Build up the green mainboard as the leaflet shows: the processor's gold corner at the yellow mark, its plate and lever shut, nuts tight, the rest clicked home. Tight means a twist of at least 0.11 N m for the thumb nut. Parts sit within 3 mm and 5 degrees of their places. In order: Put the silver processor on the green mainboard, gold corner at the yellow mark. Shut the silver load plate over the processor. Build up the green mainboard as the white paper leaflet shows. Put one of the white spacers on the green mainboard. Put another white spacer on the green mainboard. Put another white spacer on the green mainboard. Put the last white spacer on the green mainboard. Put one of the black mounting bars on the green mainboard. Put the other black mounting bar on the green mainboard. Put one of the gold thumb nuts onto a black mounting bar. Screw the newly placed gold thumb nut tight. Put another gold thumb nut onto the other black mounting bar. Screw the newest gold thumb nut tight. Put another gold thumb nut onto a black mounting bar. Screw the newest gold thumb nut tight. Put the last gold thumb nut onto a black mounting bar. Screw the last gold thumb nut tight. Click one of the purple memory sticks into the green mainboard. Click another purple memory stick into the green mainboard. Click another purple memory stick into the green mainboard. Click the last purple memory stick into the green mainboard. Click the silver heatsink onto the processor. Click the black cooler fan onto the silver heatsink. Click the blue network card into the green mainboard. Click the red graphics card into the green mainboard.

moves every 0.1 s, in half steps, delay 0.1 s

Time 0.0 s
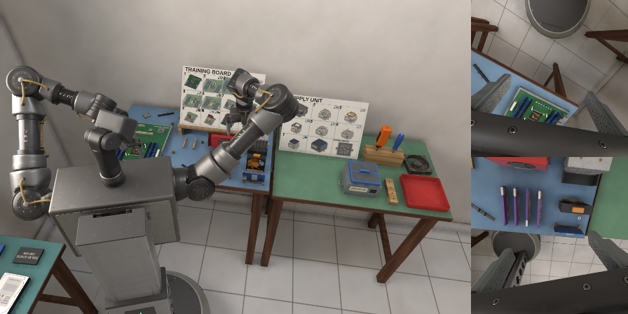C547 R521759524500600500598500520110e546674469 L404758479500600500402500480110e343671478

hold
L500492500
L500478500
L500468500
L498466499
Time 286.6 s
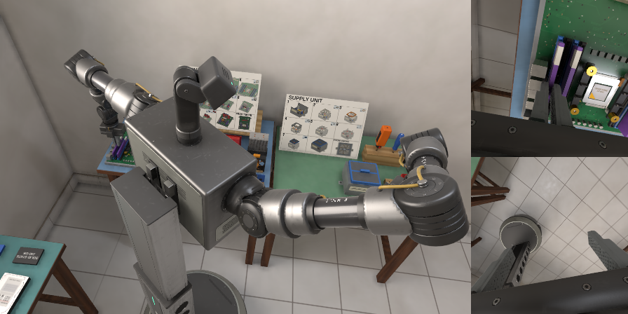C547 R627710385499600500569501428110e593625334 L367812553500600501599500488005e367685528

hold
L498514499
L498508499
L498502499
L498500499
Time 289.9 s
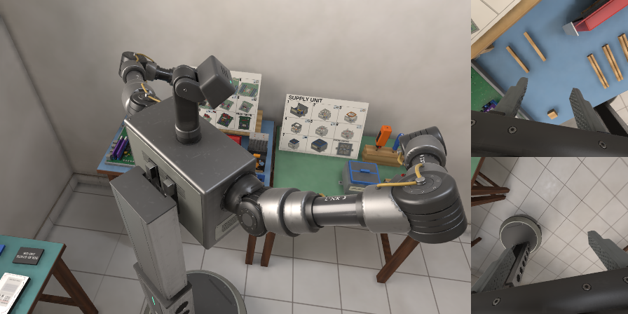C547 R626710385500600500569500428110e593625334 L468791557500600500552500415064e416699555

L630488504500534500500e635482520
L631486505502532501500e638476510
L631488505502532501500e632480498
L631488505500534500500
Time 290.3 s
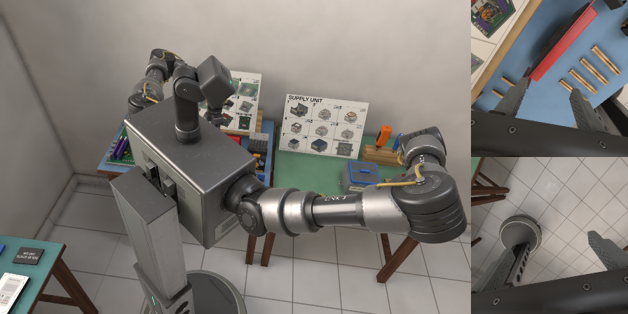C547 R626710385500600500569500428110e593625334 L493789558500600500532500405064e438696557

L630488504500534500500
L628490503501532498500
L625494503501532498500e631482454
L609498504501528498500e618482450
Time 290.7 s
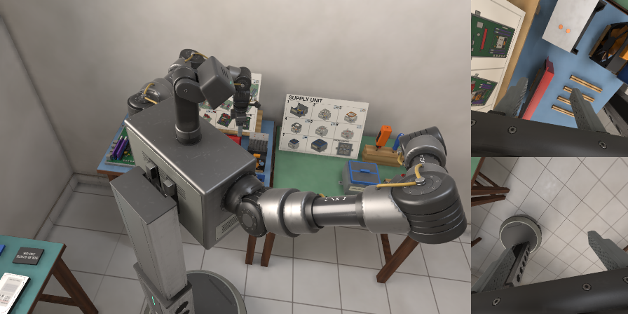C547 R626710385500600500569500428110e593625334 L526787559500600499504499400064e475693550

L591500503503522499500
L564508503503516499500
L538514502501510498500
L515518501
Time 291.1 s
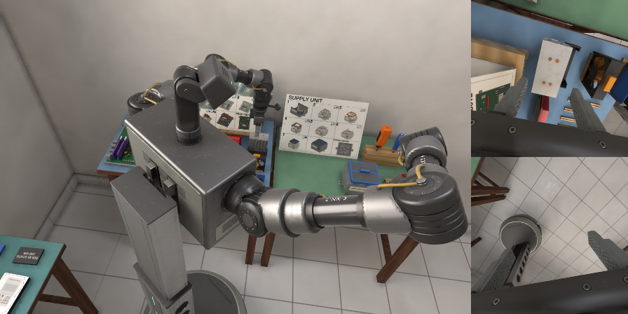C547 R627710385500600500569500428110e593625334 L543787559500600500489500401064e490693541

L503516504
L499512502500500500500
L500508500
hold
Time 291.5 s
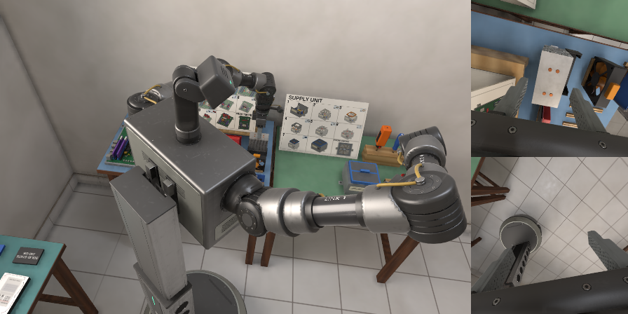C547 R626710385500600500569500428110e593625334 L545790560500600500487500401064e493695538

hold
hold
hold
hold
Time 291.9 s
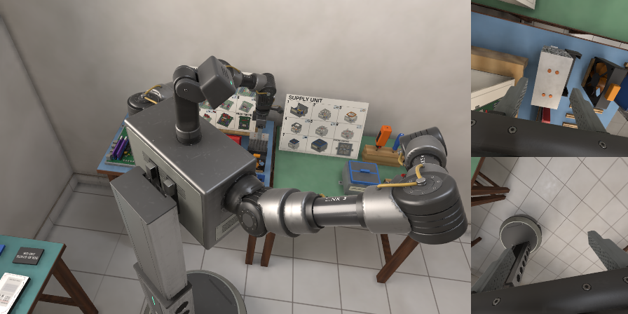C547 R626710385500600500569500428110e593625334 L545791560500600500487500401064e494696538

hold
L498518499
L497536496
L497544496
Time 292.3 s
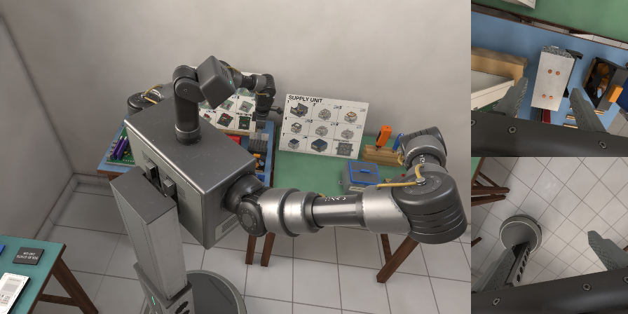C547 R626710385500600500569500428110e593625334 L545793560500600500488500401064e494697538

L500540500
L500532500
L498522499
L500512500
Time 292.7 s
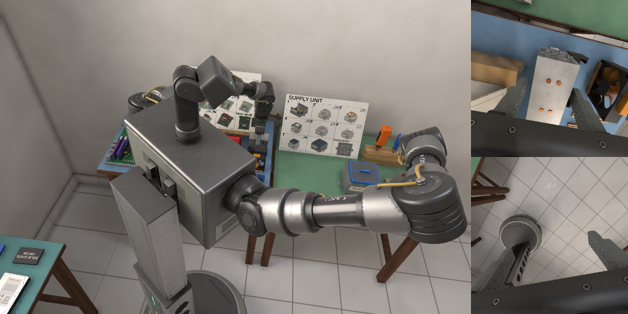C547 R626710385500600500569500428110e593625334 L545801559500600500488500401064e496703535

L500506500
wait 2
L500500500500500500460
L500500500500500500460
L500500500500500500460
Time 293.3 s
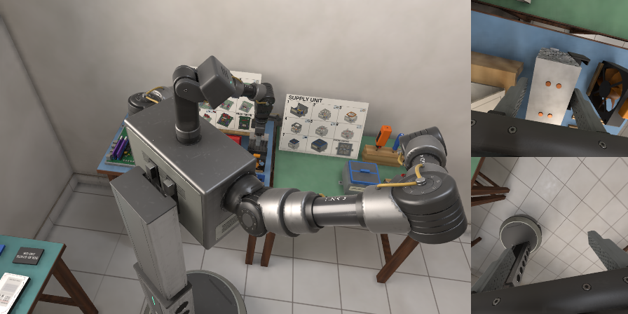C547 R626710385500600500569500428110e593625334 L545802559500600500487500401064e496704534

hold
L498500499500500500460
L498500499500500500490
L498500499500500500490
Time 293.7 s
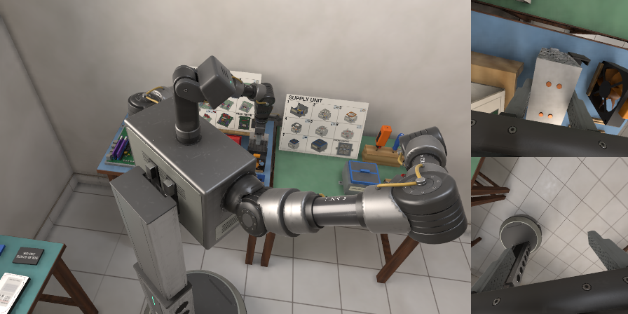C547 R626710385500600500569500428110e593625334 L545802559500600500487500401048e496704534

L500500500500500500490
hold
hold
hold
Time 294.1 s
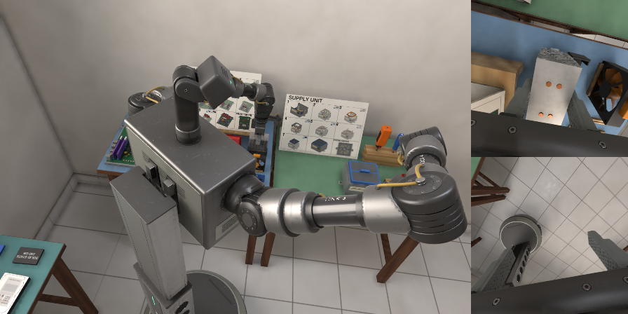C547 R626710385500600500569500428110e593625334 L545802559500600500487500401048e496704534

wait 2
L498484499
L498464499
L496434498
L492408494
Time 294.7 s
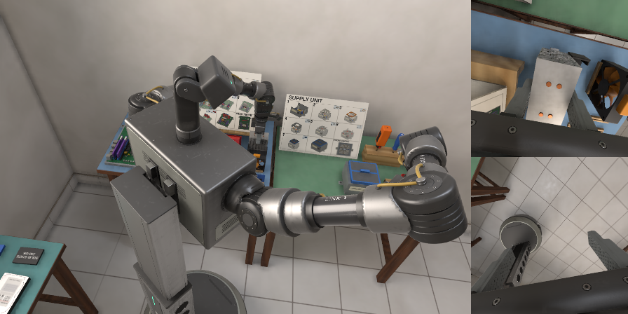C547 R627710386500600500569500428110e593625334 L545799559500600500488500401048e495702536

L480390491500502500500
L465384488
Re500500500 L440406488e425422546
L413434492e410430545
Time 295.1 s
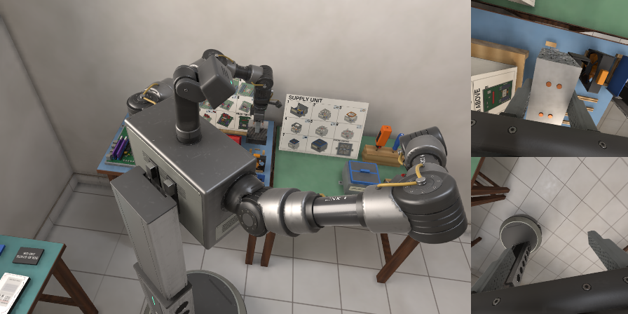C547 R626710385499600500569501428110e593625334 L541778558500600501487501401048e485686545

L388464492e392448544
L371486490e381472541
L364498491497500501500e376488533
L366502492
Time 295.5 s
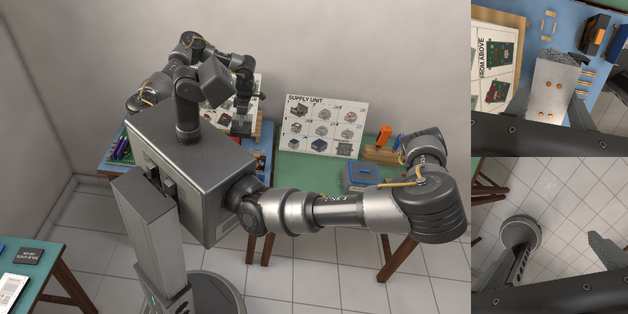C547 R626710385499600500569501428110e593625334 L518769556500600501486501401048e462675554

L367504490
L369504491
L368506493
L368510493
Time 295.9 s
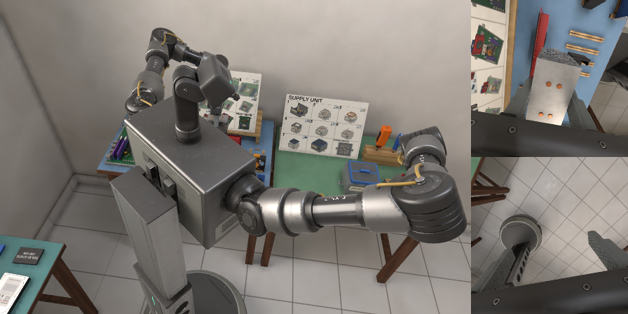C547 R626710386499600500569501428110e593625334 L489770554500600500486500401048e434676558

L370510494
L369510495
L369510495
L370512494
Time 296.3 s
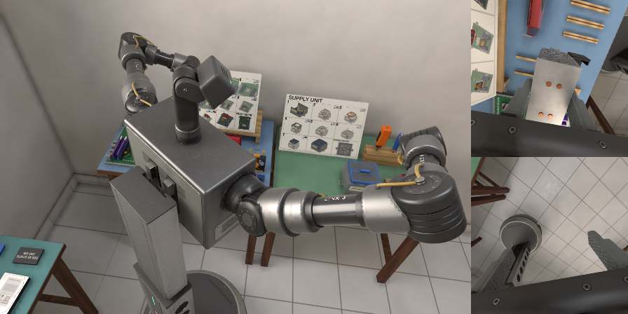C547 R626710386500600500569501428110e593625334 L461773553500600500486500401048e405680553

L371512495
L369512495
L369512495500498500500
L370512494
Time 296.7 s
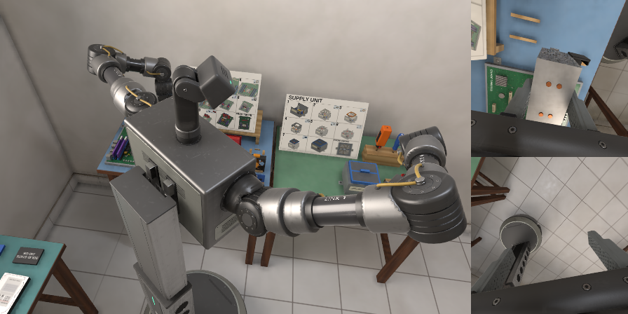C547 R626710385500600500569501428110e593625334 L429776552500600500486500401048e372687533

L371512495e419500414
L378514498e439488424
L392516499
L417516499
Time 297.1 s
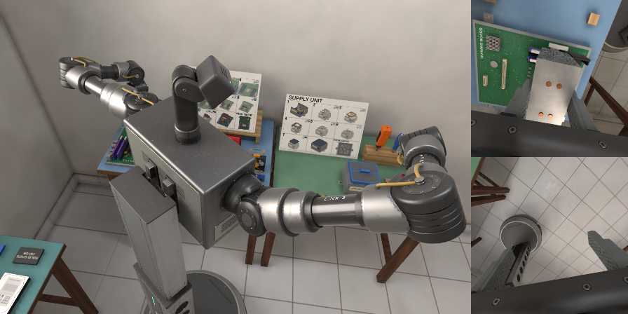C547 R626710385500600500569500428110e593625334 L404779551501600500487500401048e359686518

L445520498
L469522499
L488518501
L498512499
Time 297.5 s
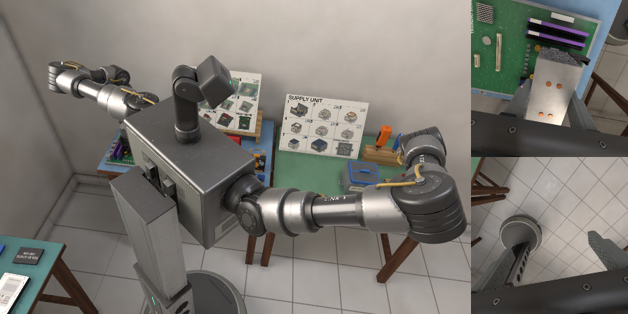C547 R626710385500600500569500428110e593625334 L390784551500600500487500401048e355686511

L501508498
hold
L501500498
hold
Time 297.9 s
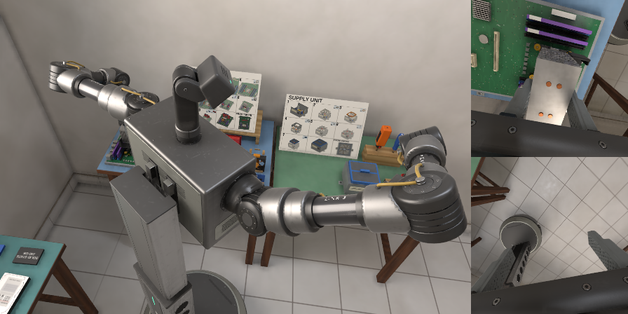C547 R626710386500600500569500428110e593625334 L390787551500600500487500401048e355686512

hold
hold
L503498499
L503500499499500502500
L501506498
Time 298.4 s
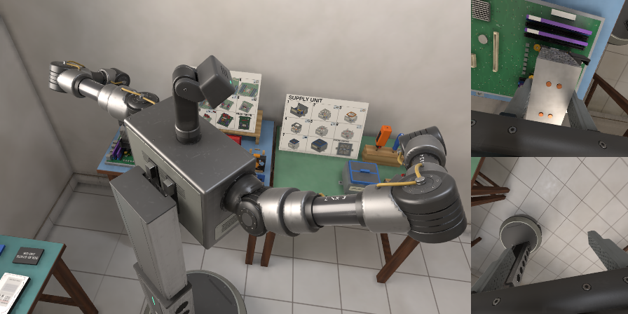C547 R626710385500600500569500428110e593625334 L390788551500600500487500401048e355686512

L501512498
L500514500
L498514499
L501514498
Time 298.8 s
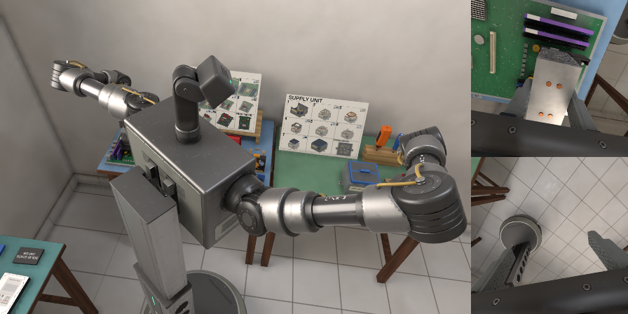C547 R626710385500600500569500428110e593625334 L390791551500600500487499401048e356686514

L501514498
L501514498e504510505
L501512498
L500510500
